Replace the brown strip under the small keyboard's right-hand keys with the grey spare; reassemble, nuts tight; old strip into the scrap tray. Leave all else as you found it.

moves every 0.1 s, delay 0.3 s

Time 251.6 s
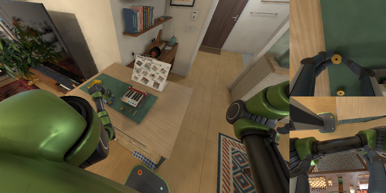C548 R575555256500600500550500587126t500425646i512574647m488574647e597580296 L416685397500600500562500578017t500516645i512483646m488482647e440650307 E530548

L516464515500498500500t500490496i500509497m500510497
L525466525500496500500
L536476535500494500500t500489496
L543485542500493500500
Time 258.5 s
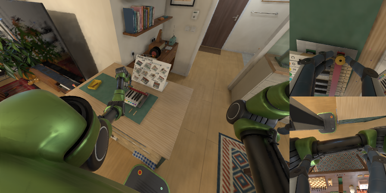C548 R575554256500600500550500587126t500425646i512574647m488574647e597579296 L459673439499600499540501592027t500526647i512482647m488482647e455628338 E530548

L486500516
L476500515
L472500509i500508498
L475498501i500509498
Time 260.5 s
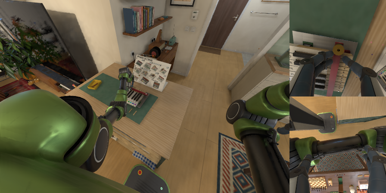C548 R575555256500600500550500587126t500425646i512574647m488574647e596579296 L464673440499600498540502591021t500520645i512482646m488481647e458628338 E530548

L473500509i500509499
L475498502i500510498
L486499492i500504499m500508498
L500499484i500501500m500508498
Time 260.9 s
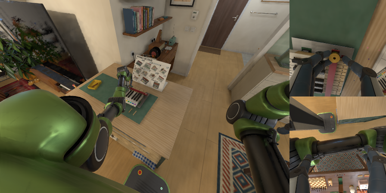C548 R575555256500600500550500587126t500425646i512574647m488574647e596579297 L459673444500600498540502592026t500520645i512477647m488476648e455624343 E530548

L514500480i500498501m500503499
L524499482
L529499489i500499500m500499500
L527499495t500493498
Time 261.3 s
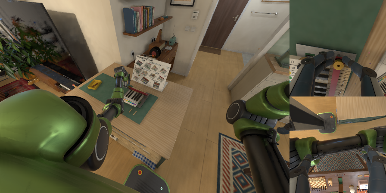C548 R575554256500600500550500587126t500425646i512574647m488574647e597579296 L455674441499600498540502591020t500520645i512483646m488482646e454625340 E530548

L513498506t500492498
L500499514t500497499
L485500517t500500501
L475500515
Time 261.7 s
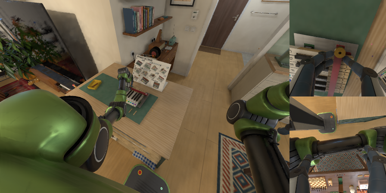C548 R575555256500600500550500587126t500425646i512574647m488574647e596579296 L463673439499600499540502591021t500520645i512482647m488482646e457629337 E530548

L473500509i500509498
L475498501i500509498
L486499492i500504500m500508499
L499499484t500500499i500500501m500508498
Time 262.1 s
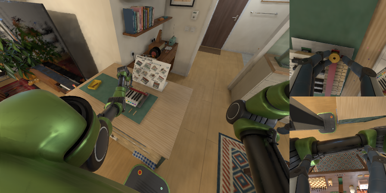C548 R575555256500600500550500587126t500425646i512574647m488574647e596579297 L459674444499600498540502592026t500519646i512477647m488476647e456624343 E530548

L514500481i500499500m500503499
L524499482i500499500
L529499489m500499501
L526499495t500493499
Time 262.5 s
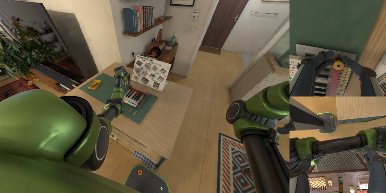C548 R575554256500600500550500587126t500425646i512574647m488574647e597579296 L455674441499600498540502591020t500520646i512482647m488482646e454625340 E530548

L513497506t500493499
L500498513t500497500
L486500517t500499500
L476501515t500501500
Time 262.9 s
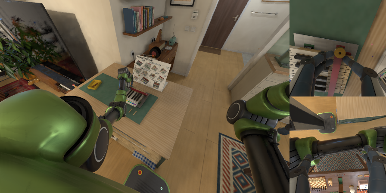C548 R575555256500600500550500587126t500425646i512574647m488574647e596579296 L463674439499600499540502591021t500520646i512482647m488482647e457629337 E530548

L473500509i500508498
L475498501i500509498m500502499
L486499492i500504499m500508498
L499499485i500501500m500508498
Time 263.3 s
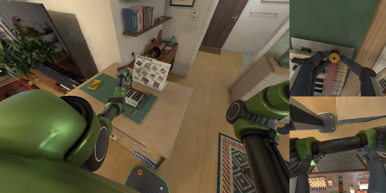C548 R575555256500600500550500587126t500425646i512574647m488574647e596579297 L459674444499600498540502592025t500519645i512477648m488476648e456624343 E530548

L514500481i500499500m500503499
L523499482
L528499489m500499500
L526499495t500493498
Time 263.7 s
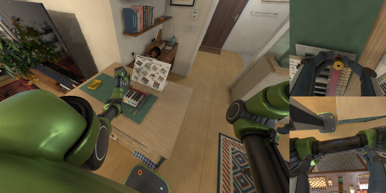C548 R575554256500600500550500587126t500425646i512574647m488574647e597579296 L455674441499600498540502591020t500520645i512483646m488482647e454625340 E530548

L513498506t500493498
L501498513t500497499
L486500516t500500501
L476500515
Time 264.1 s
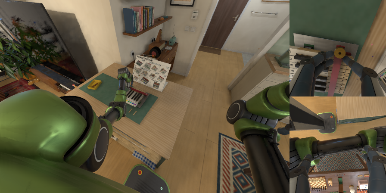C548 R575555256500600500550500587126t500425646i512574647m488574647e596579296 L463674440499600498540502591020t500519645i512482646m488482646e457628338 E530548

L472500509t500501500i500508498
L475498501i500509498
L485499492m500507499
L499499485i500501500m500507498
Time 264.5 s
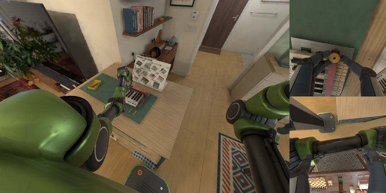C548 R575555256500600500550500587126t500425646i512574647m488574647e596579297 L459674444499600498540502592025t500519646i512477647m488477647e456624343 E530548

L514500481m500503499
L524499483i500499501m500501500
L529499489
L526499495t500493499i500499500m500499500
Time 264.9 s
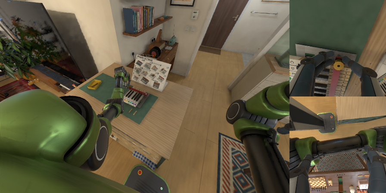C548 R575554256500600500550500587126t500425646i512574647m488574647e597579296 L455674441499600498540502591020t500520645i512483646m488482646e454625340 E530548

L513497505t500493499
L500498513t500497500
L486500517t500500501
L476501515t500501500
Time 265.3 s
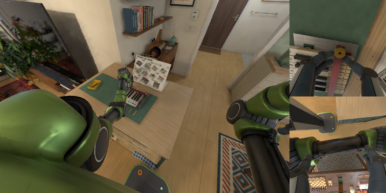C548 R575555256500600500550500587126t500425646i512574647m488574647e596579296 L463674439499600499540502591021t500520645i512482647m488482646e457629337 E530548

L473500509i500508499
L475498501i500509498m500502500
L485498492m500507499
L499499485i500501500m500508499
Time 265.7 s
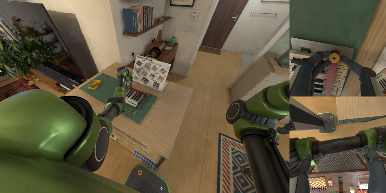C548 R575555256500600500550500587126t500425646i512574647m488574647e596579297 L459674444499600498540502592025t500519646i512477647m488477647e456624343 E530548

L514500481m500503499
L524499483i500499501m500501500
L529499488i500499500m500499500
L527499495t500493499
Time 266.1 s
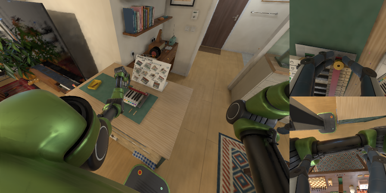C548 R575554256500600500550500587126t500425646i512574647m488574647e597579296 L455674441499600499540501592022t500521646i512482646m488483646e454627339 E530548

L514498505t500492498
L500498513t500498499
L485499516
L475500515t500501500i500504499
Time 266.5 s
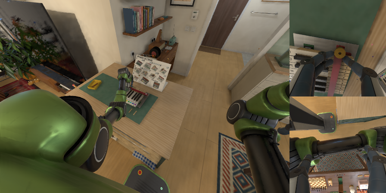C548 R575555256500600500550500587126t500425646i512574647m488574647e596579296 L463674439499600499540502591021t500520646i512482646m488482646e457629337 E530548

L473499509i500508498
L475498501t500501501i500510498
L483498493m500505499
L497499487i500501500m500506499
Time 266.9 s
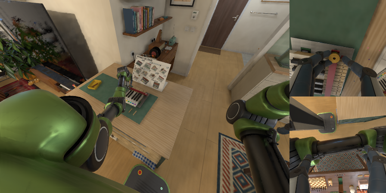C548 R575555256500600500550500587126t500425646i512574647m488574647e596579297 L459674444500600497540502592025t500519645i512475648m488479647e456624342 E530548

L510500488501500500500
L517499495502500500500m500501500
L516498499
Lt500498499i500499500
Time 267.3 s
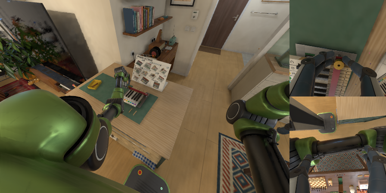C548 R575554256500600500550500587126t500425646i512574647m488574647e597579296 L455674442499600499540502591020t500520646i512483646m488482647e454625340 E530548

Lt500497499
Lt500499499
Lt500499500
Lm500504500
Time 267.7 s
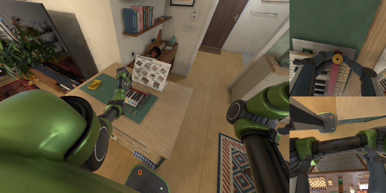C548 R575555256500600500550500587126t500425646i512574647m488574647e596579296 L459674442499600500540500592021t500520646i512482646m488482647e455627339 E530548

Lm500505500
Lm500505500
Lt500498500m500501500
Lt500490496i500507498m500506497
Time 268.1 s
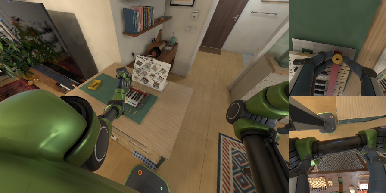C548 R575555256500600500550500587126t500425646i512574647m488574647e596579296 L459674442499600500540500592020t500520646i512481646m488484647e455627339 E530548

Lt500482492i500513495m500512494
L500499498500501500500t500478490i500517494m500517493
L500498498500508500500t500484493i500512496m500514495
L500498498501515500500t500482492i500513495m500516493
L500498498501520499500t500479490i500515494m500517492
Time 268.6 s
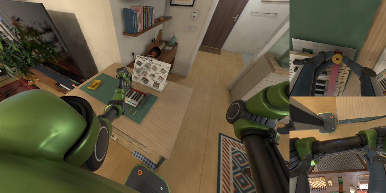C548 R575555256500600500550500587126t500425646i512574647m488574647e596579296 L459674442499600500540500592017t500518645i512483646m488485646e455627339 E530548

L500498498501522499500t500477489i500517493m500518492
L500497498500523500500
L500497498500523500500
L500497499500516500500
